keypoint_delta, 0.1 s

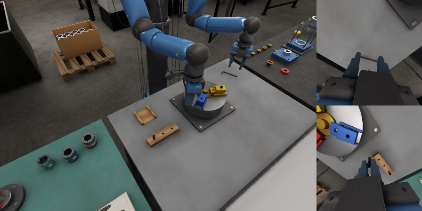R 124 549 490, -1 100 0, 10 0 -100, 12. L 425 597 792, 0 100 0, -89 0 45, 46. Base. Camera 715, -1 76 65, 100 1 0

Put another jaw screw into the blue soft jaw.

R527483518497501489507501516 L500500500 B500500500
